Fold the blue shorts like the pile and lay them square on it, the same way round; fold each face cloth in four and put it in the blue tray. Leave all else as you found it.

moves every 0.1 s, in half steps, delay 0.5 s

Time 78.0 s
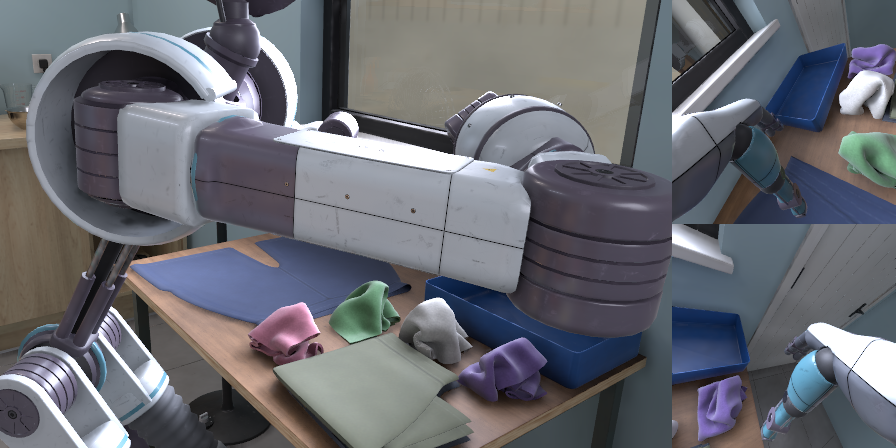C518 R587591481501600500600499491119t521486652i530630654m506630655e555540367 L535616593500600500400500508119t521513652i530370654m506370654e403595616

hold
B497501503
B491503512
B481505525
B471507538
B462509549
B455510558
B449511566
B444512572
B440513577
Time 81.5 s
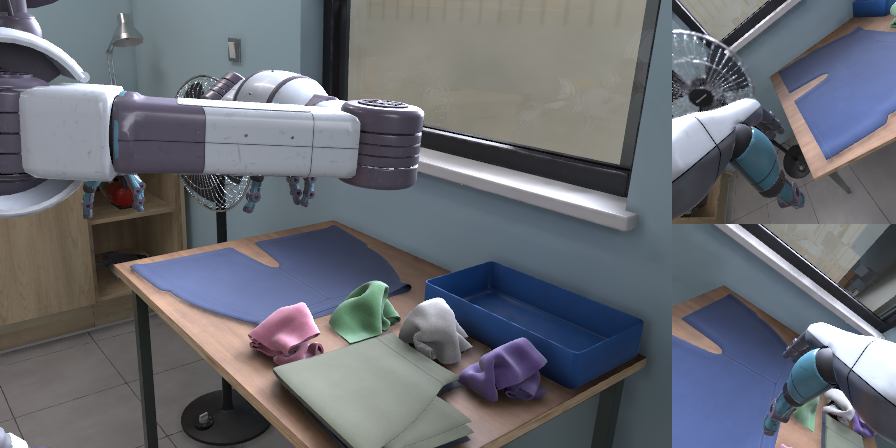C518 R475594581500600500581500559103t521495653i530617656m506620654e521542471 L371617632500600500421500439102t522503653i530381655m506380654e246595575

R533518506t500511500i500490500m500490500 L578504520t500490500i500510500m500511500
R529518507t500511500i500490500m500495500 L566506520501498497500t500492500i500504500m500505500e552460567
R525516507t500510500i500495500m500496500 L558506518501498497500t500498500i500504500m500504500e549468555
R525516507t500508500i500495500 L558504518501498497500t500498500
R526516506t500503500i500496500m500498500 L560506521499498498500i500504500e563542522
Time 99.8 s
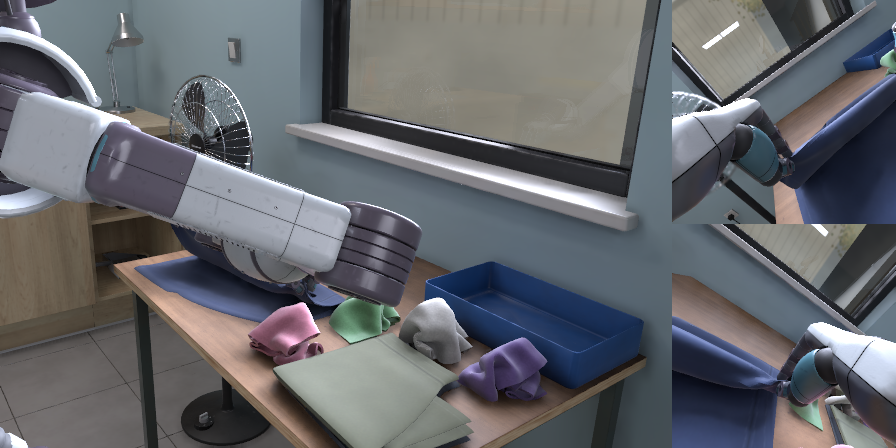C518 R491633562533592522576460552000t518543653i526564655m506563654e517572442 L411621629535592519419540456000t523460653i528439654m505443652e264610584

R497514495 L490528494
R499508498 L494514497
hold
L500500500
hold
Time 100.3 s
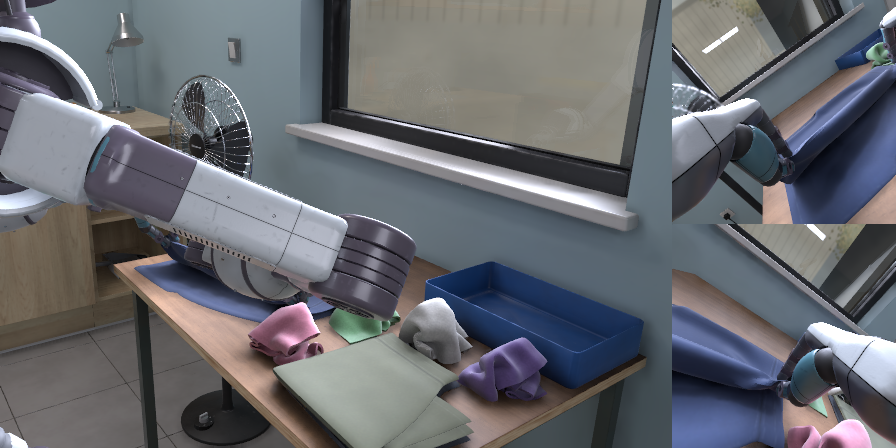C518 R487640560535591523575458552000t519543653i526564655m506563654e515576442 L405633625537591520419542458000t523460653i528439654m505443652e256610571

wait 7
L498502501
R499502498502500499500 L497506499502502499500
R499504498e500500504 L499510498
R500504500501502497500e501500506 L499512498501500497500
R500504500501502497500e499502507 L499512498501500497500
R500504500502500499500 L499512498
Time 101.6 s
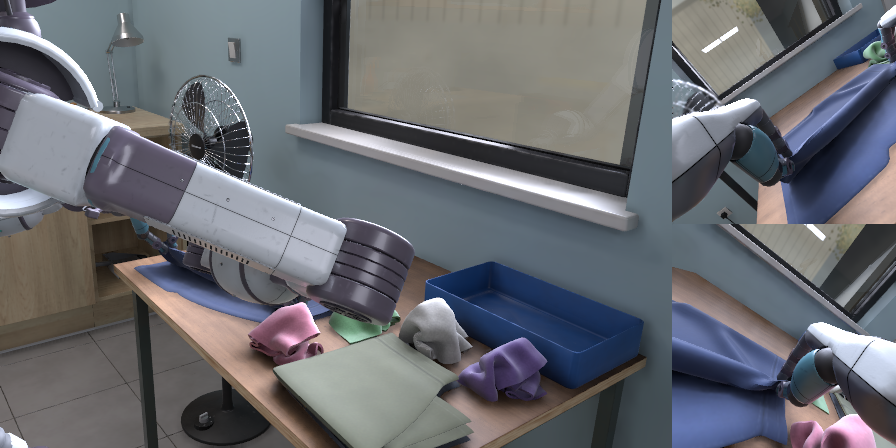C518 R487641559535591523575458552000t518543653i526564655m506563654e515578441 L404636624537591519419542459000t523460653i528439654m505443652e255610568

R499506498502500499500 L499512498502502499500
R500504500502500496500 L499510498
R498506501 L497512499501502497500
L499512498
R500504500502500499500 L499512498501500497500
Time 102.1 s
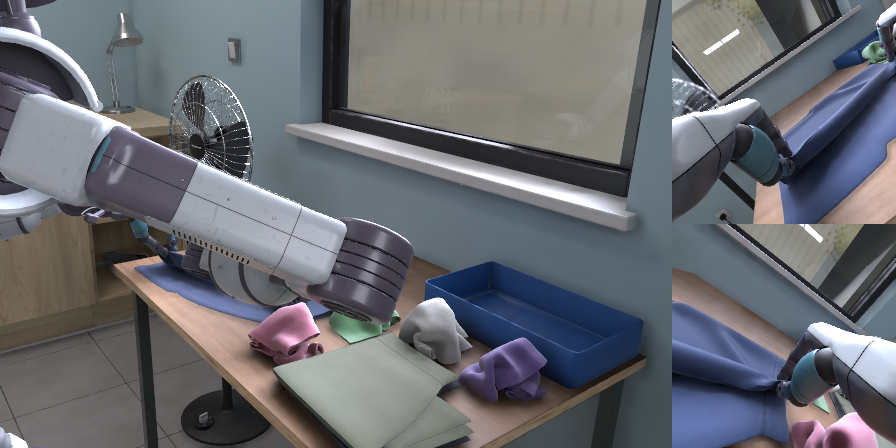C518 R487642559536590524575457551000t518543653i526564655m506563654e515578442 L404638624539590520420544459000t523460653i528439654m505443652e254610566

R500504500503502498500 L499512498
R500504500 L499512498501502497500
R500504500501500497500 L499510498
L500508500
R500502500
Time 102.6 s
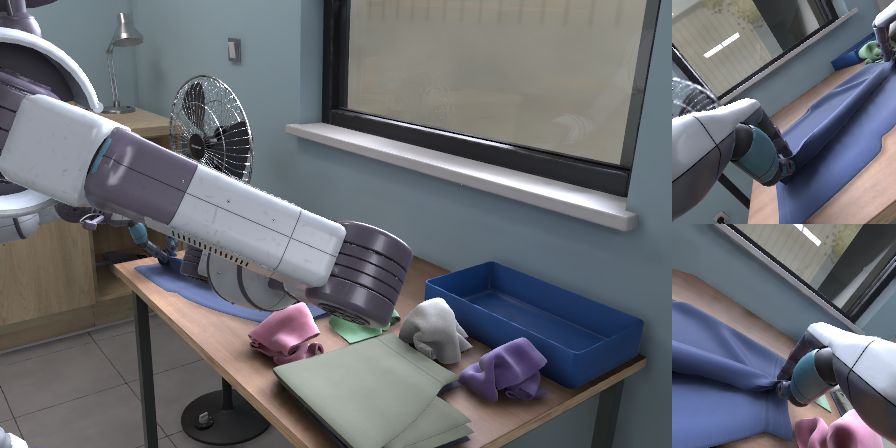C518 R487643559537589525574455550000t518543653i526564655m506563654e514579442 L404642623540589520420545461000t523460653i528439654m505443652e253610565

hold
hold
hold
hold
Rt505525491i503485493m500495496 Lt501478493i501514494m501501499
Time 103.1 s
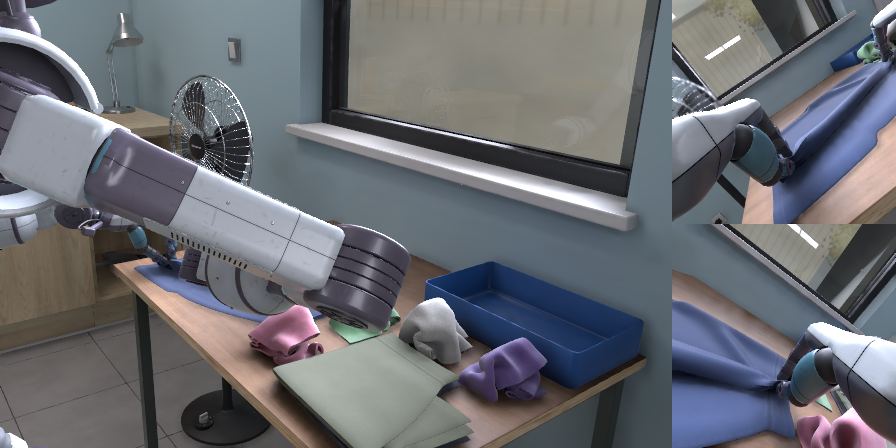C518 R487644559539588526573453549000t518543653i526564655m506563654e514581442 L404644623542588520420547462000t523460653i528439654m505443652e253610564

Rt504508497i503501499m500507499 Lt499492497i502494500m500488501
Rt503493500i503516500m500512500 Lt498505500i501482501m500481502
Rt502488501i501516501m500517501 Lt498509501i499481500m500477502
Rt501486501i501518500m500516501 Lt498512502i499482500m501485501
Rt500493500i500508499m500509500 Lt499506501i500492500m501492500
Rt500498500i500502500 Lt500502500
Ri500499500 Li500501500m500499500
Rm500499500
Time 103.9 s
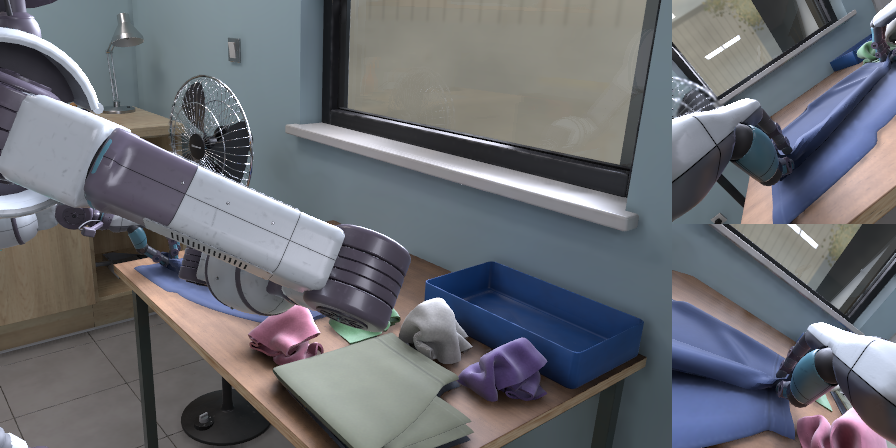C518 R487644559539588526573453549006t520544652i529569654m506570654e514581442 L404644623542588520420547462005t523457652i530432655m505432653e253610564

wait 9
Rt501500500
hold
hold
hold
R501500502498500505500 L501502502498500505500
R501500502494500510500 L502502503495500512500
R502502503490500515500 L505502504493502516500
R500502504488500519500e507480505 L505502504492502518500
R503500505486500520500t499500500 L505502504490502522500
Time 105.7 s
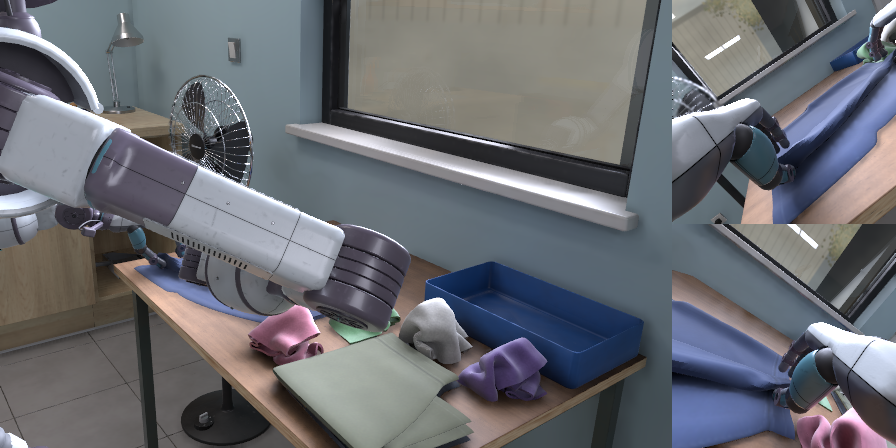C518 R487644559539588526573453549031t522532653i530584654m506584654e514581442 L404644623542588520420547462031t521468653i530416655m506416654e253610564

R503500505485500522500 L505502504489502525500
R504502502485500522500 L505502504489502525500
R504498502485500522500 L502500503489502525500
R503498501486500524500e509474504 L501500502487504526500
R500498500485500522500 L500500500489504525500
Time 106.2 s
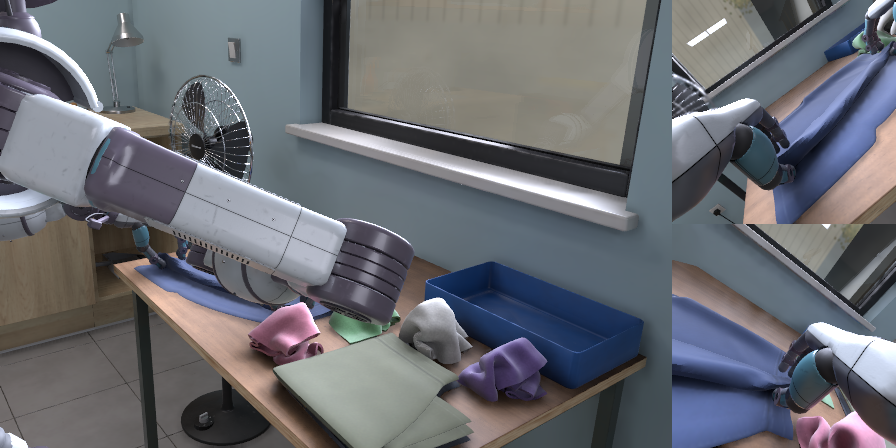C518 R486644560529594519578465552031t522532653i530584654m506584654e515578442 L404645624531594515415535460031t521468653i530416655m506416654e255608572

R497496499489500518500 L496498500492502518500
R494496497494500513500 L494496497494502513500
R493498492494500510500 L492498493496504509500
R494498494493500508500 L492498493496504509500
R494498497495500507500 L490500494496502509500
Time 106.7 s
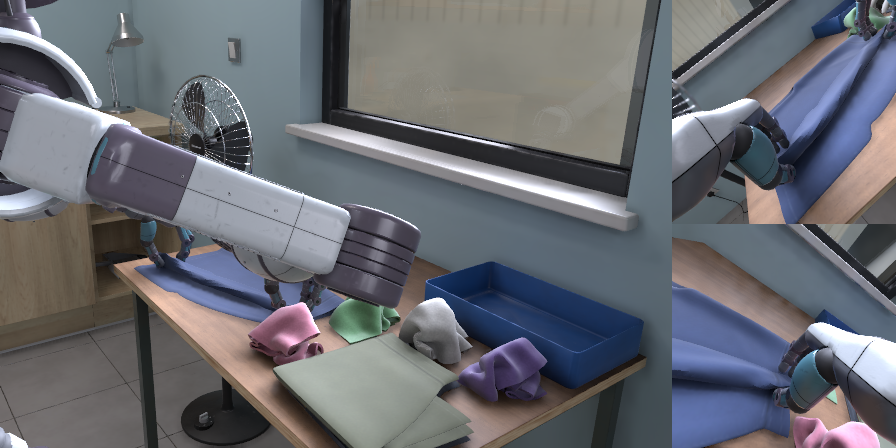C518 R486645560509599506583489555031t521532653i530584654m506584654e517573443 L404646624509599505409510460031t521468653i530416655m506416654e261602591

R493500495 L493500495
R492500493498500504500 L492500493498502504500
R492500493 L491500492
R493500495498500501500 L491500492499502503500
R492502493 L492500493
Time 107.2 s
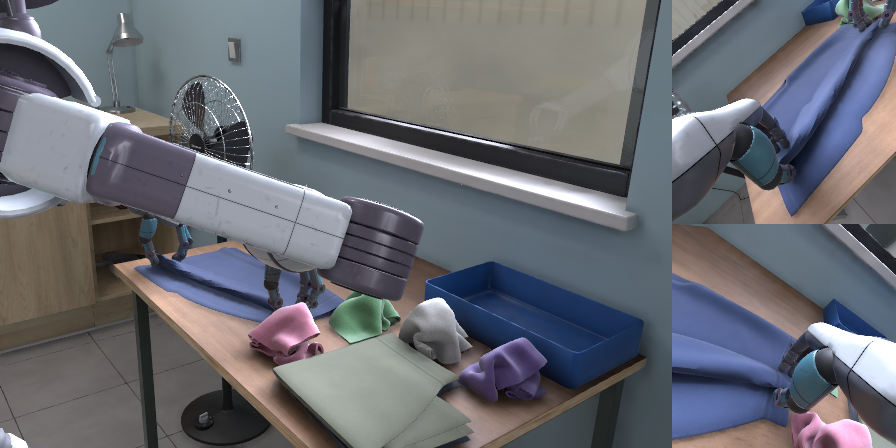C518 R484644559498600499583502556031t521532653i530584654m506584654e518570443 L402645623498600500407499462031t521468653i530416655m506416654e264597601

R492500493 L492498493
R492500493 L492500493500502500500
R490500494 L489500493
R490500494e500496500 L490500494
R492500493e500494500 L492502493
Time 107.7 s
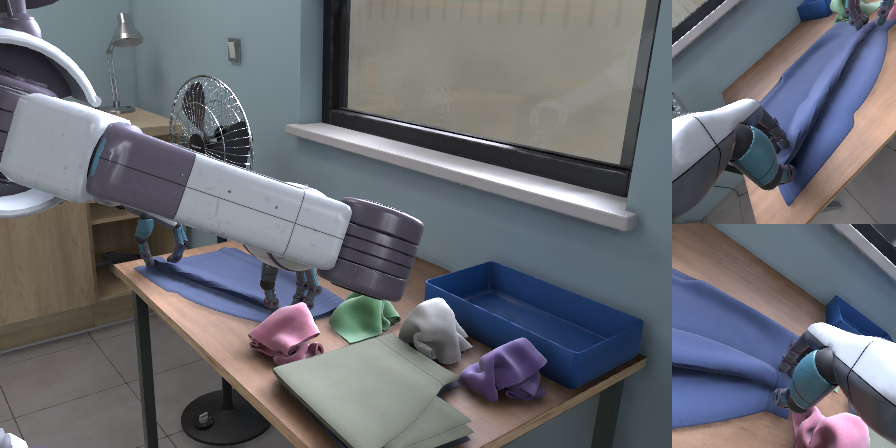C518 R482644557496600498583505556031t521532653i530584654m506584654e518571443 L399646621495600499407495463031t521468653i530416655m506416654e263595602

R492500493 L492502493500502500500
R492502493 L489502493
R492500493 L489498493
R490500494 L491500492
R489500493 L492500493500502500500
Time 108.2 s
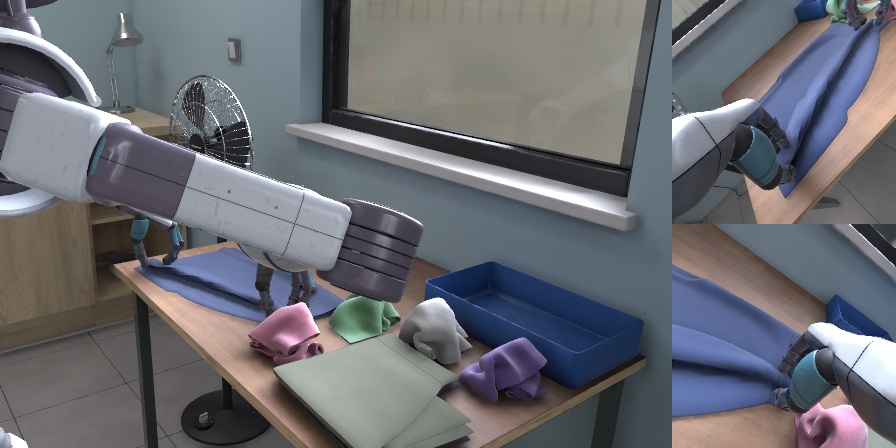C518 R480644555496600498583504556031t521532653i530584654m506584654e517571442 L397645619495600499407495464031t521468653i530416655m506416654e261593600

R490502494 L492500493
R492502493 L490500494
R492500493 L491500492500502500500
R492500493 L491502492
R492500493m499500501 L490502494
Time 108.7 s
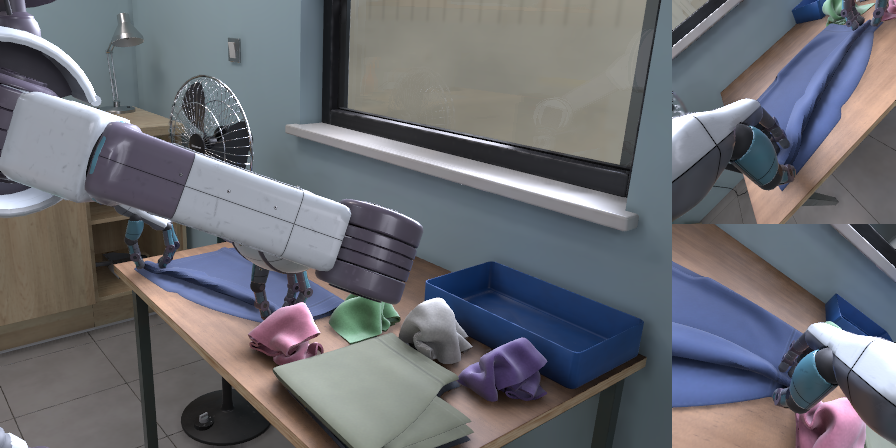C518 R477644554496600498583504556031t521532653i530584654m506584654e517571442 L394646617495600499406495465031t521468653i530416655m506416654e258592598

R490500494 L490500494
R490500494 L491500492498502501500
R492500493 L491502492
R492502493 L490500494500502500500i500500499
R492502493m501500499e503496501 L490500494
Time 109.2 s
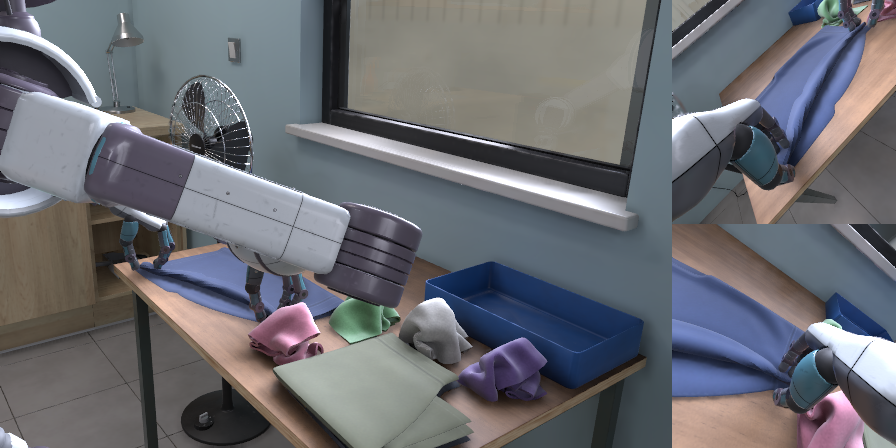C518 R475645552496600498583505556031t521532653i530584654m506584654e517572441 L392646615496600499406495467031t521468653i530416655m506416654e256591595

R492500493 L490500494
R492500493 L492500493500502500500
R490500494 L492500493i500500501
R490500494 L491500492
R491498496 L490498494500502500500
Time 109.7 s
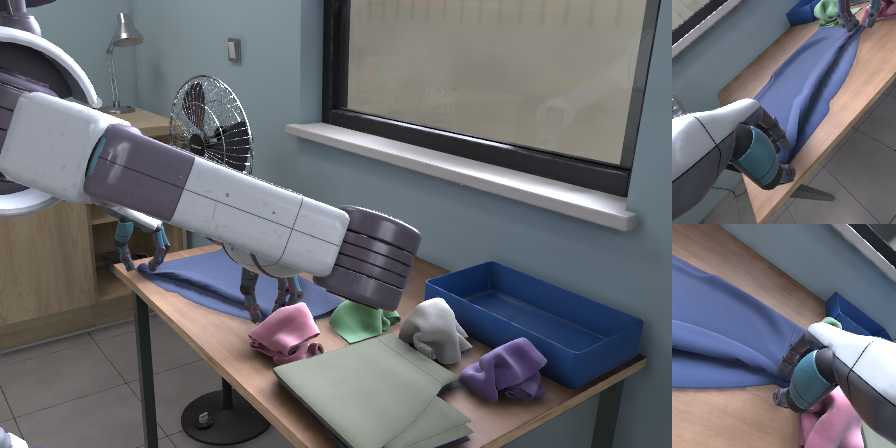C518 R473645550496600498583504556031t521532653i530584654m505584655e516573441 L389646613495600499405495468031t521468653i530417654m506416654e253590593

R492498493 L490498494
R493498495 L492498493500502500500
R493498495 L492496493500502500500
R491496496 L492494493
R491494496 L492494493499502503500
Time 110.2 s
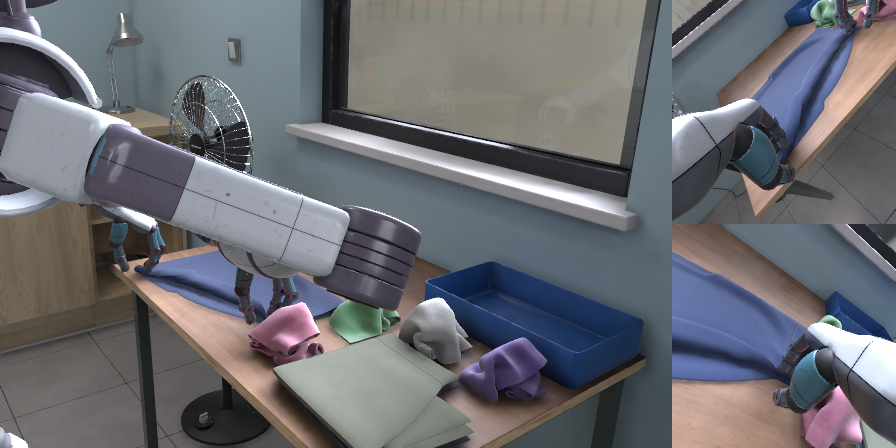C518 R470644549496600498583505556031t521532653i530584654m506584654e517573441 L387646611496600499405495469032t521468653i530416655m506416654e251589590

R491494496 L490494494
R491494496 L491494496500502500500
hold
L499500498500502500500
L500500500
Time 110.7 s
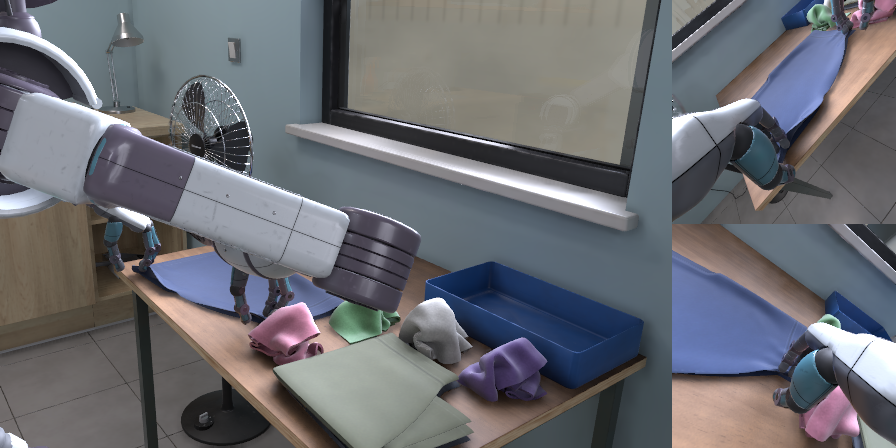C518 R468643547496600498583505556031t521532653i530584654m506584654e516573441 L384645610496600499405495471031t521468653i530416655m506416654e249587588

hold
hold
hold
hold
L499500498
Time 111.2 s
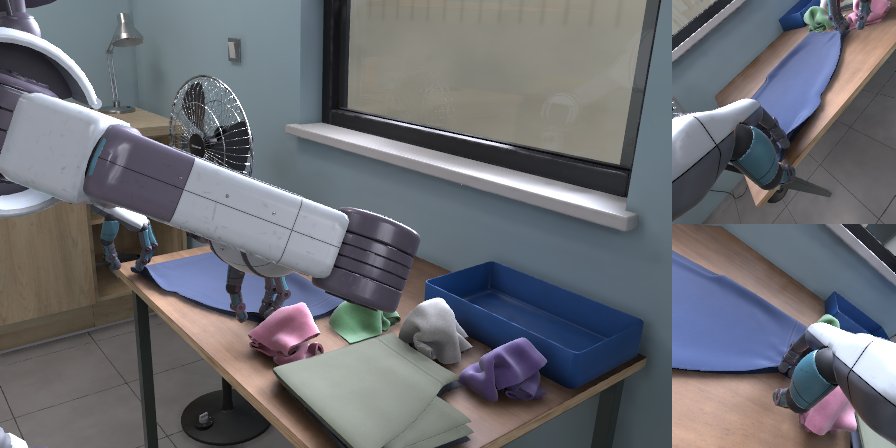C518 R467642546496600498583505556031t521532653i530584654m506584654e516574441 L383644609495600499404495472031t521468653i530416655m506416654e247586587

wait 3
R495500496 L495500498
R490500494 L489498497
R483498491 L484496495
R481494490e501498506 L481494495
R481488490 L477490497
R482484492 L478488498
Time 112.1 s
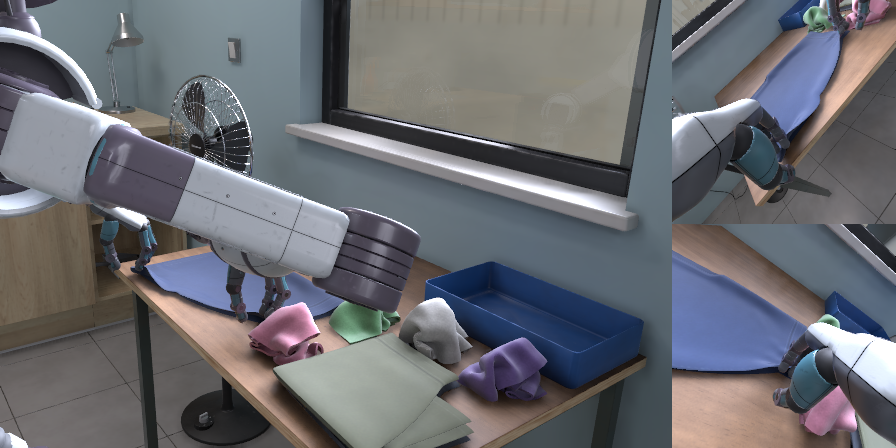C518 R467642547496600498583505556031t521532653i530584654m506584654e516574441 L383644609495600499404495472031t521468653i530416655m506416654e247586587

R484482495 L487492501
R488480500
hold
R498496501
hold
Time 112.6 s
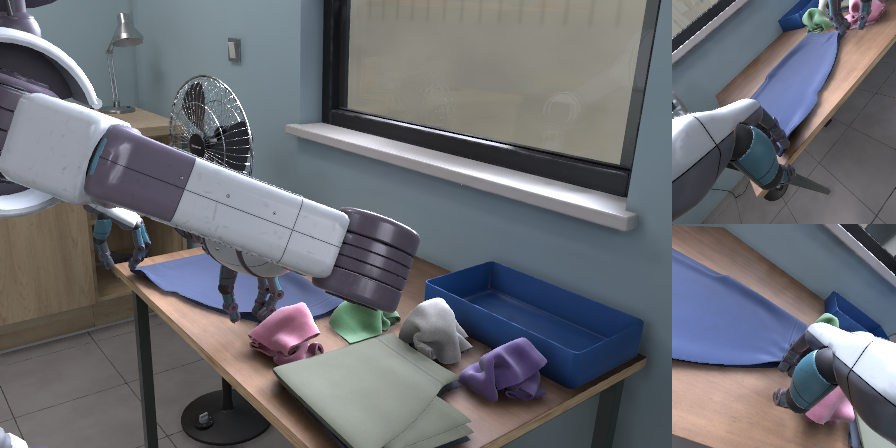C518 R463641544496600498583504556031t521532653i530584654m506584654e516574442 L378642608495600499404495473031t521468653i530416655m506416654e244584582

hold
hold
R500498500
R501488502e483530482 L501490502e499494498
R502472503e461558464 L501472502e501484497
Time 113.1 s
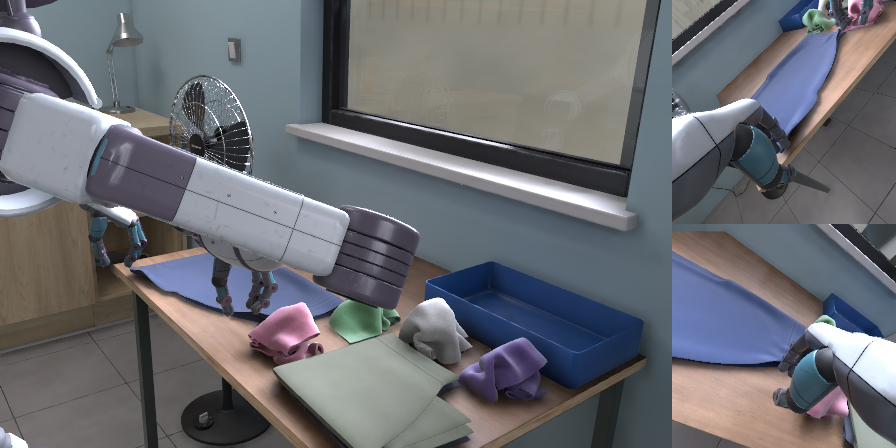C518 R460638544496600498583505556031t521532653i530584654m506584654e516574443 L377641608495600499404495472031t521468653i530416655m506416654e242583581

R503456501502500499500e446558457 L503456501501500497500e501472497
R502444499e443546461 L503444501e499466498
R502444499501500497500e444532470 L501442502e501466502
R501454502e450514478 L501452502500500500500e501468502
R501458502e453502478 L501458502e501468502
R500458500e453496478 L500458500e501466502
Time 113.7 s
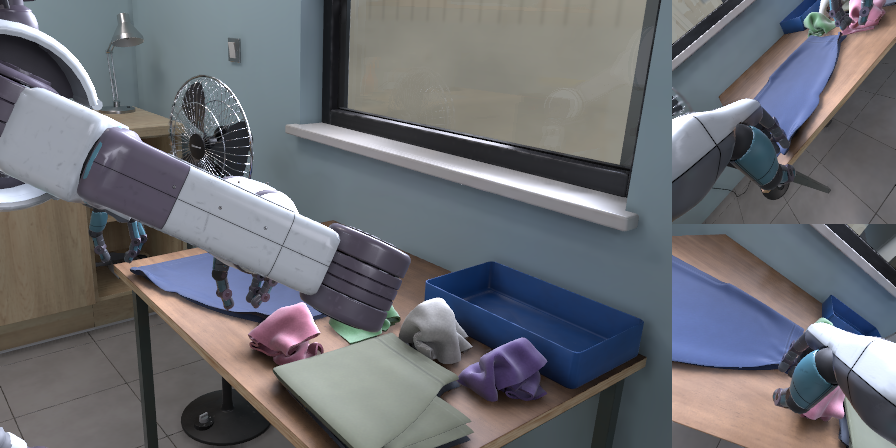C518 R460633544496600497583505556031t521532653i530584654m506584654e513579440 L377637608496600499404495472031t521468653i530416655m506416654e242582581

R499458498e449496479 L499456498e501466502
R499460498e441504476 L499458498e499466503
R496472498500500500500e431510475 L496468498e499468503
R494490497e426522475 L495486496499500503500e500476500
R494506497498500501500e442532482 L495502496498500504500
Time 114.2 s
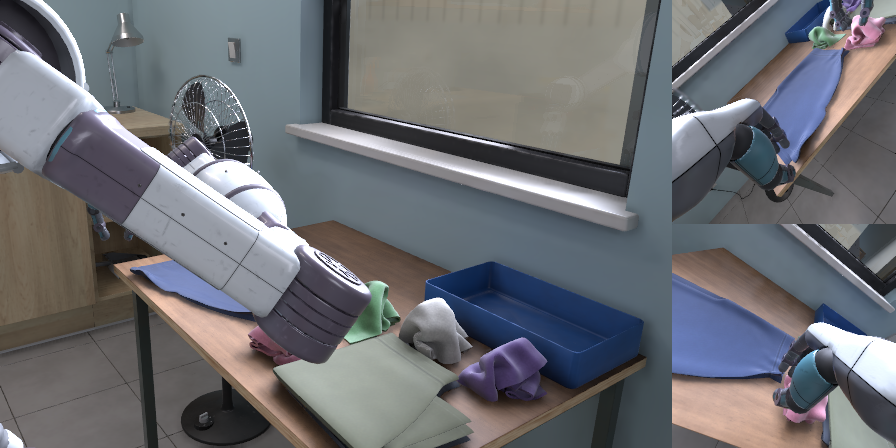C518 R461619545497600498583504556031t521532653i530584654m506584654e500585433 L378623609497600500404497472031t521468653i530416655m506416654e242573580

Re468528493
R500504500500500500500
hold
hold
hold
